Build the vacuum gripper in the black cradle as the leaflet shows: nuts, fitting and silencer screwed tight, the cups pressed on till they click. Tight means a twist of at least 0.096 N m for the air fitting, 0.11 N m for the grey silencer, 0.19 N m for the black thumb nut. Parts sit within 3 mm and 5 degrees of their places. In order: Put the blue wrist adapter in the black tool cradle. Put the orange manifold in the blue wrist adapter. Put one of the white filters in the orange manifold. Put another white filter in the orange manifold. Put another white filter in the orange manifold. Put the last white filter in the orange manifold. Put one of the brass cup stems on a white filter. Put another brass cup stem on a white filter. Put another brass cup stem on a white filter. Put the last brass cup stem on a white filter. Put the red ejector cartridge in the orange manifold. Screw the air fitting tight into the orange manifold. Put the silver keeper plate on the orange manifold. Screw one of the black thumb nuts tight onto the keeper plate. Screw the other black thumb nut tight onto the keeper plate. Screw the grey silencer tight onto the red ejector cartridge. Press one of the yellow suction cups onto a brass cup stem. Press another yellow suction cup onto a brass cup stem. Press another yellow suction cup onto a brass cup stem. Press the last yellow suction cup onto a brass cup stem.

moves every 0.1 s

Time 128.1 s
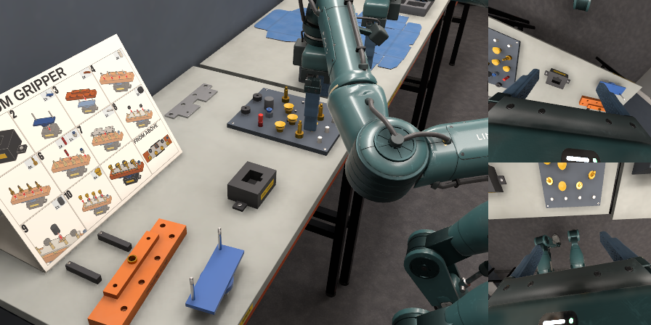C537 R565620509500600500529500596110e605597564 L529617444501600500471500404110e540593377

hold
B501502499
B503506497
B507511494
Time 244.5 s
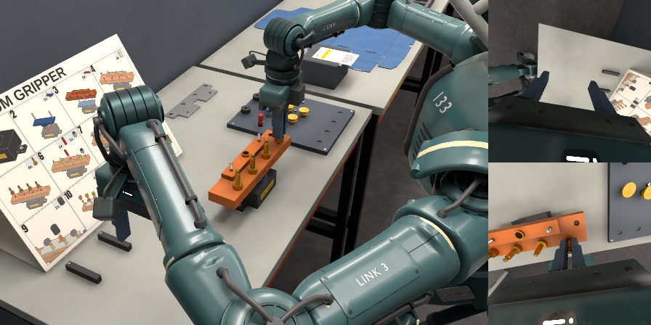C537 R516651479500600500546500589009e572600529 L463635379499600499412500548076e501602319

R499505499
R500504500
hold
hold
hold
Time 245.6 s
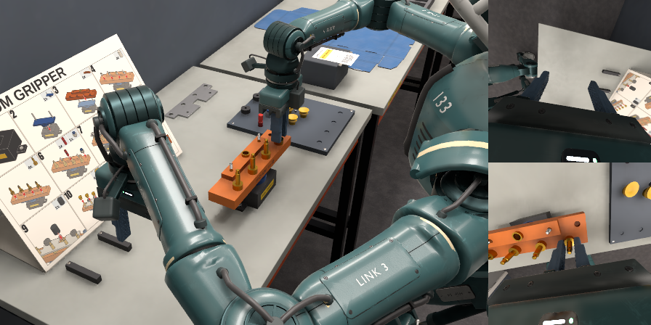C537 R516653479500600500546500589018e571601529 L463635379499600499412500548076e501602319

R500492500
R500484500
R499476500
R499475502500500500508
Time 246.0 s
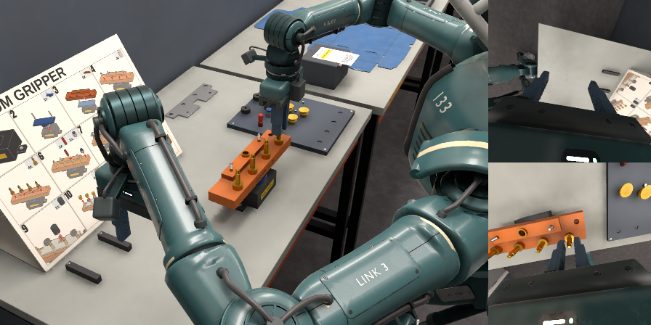C537 R516647479500600500546500589018e571598528 L463635379499600499412500548076e501602319

R498482509
R497492519
R494504532
R492512543
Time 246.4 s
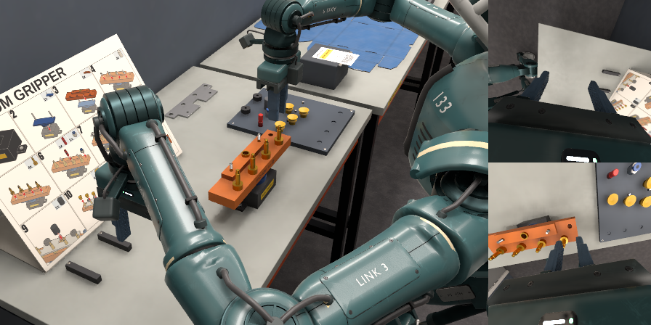C537 R514643486499600500546500589026e574597530 L463635379499600499412500548076e501602319

R491520548
R491524548
R492527547
R492526546
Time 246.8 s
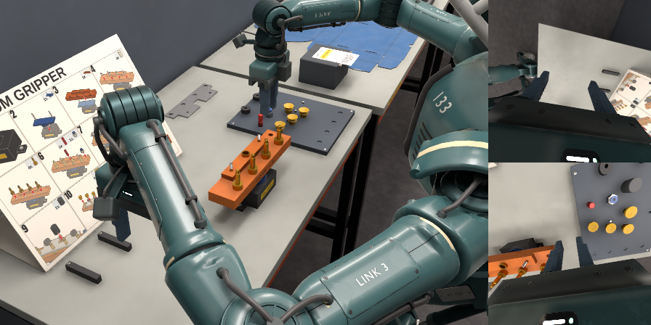C537 R511652506500600500546500589026e580602534 L463635379499600499412500548076e501602318

R492524542
R493521536
R496517524
R498512513e499501500
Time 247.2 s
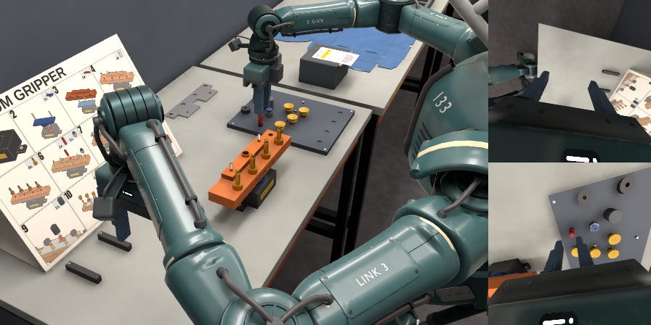C537 R508661521500600500546501589026e582606535 L463635379499600499412500548076e501602318

R499506505
R499501501
hold
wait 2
R500506500
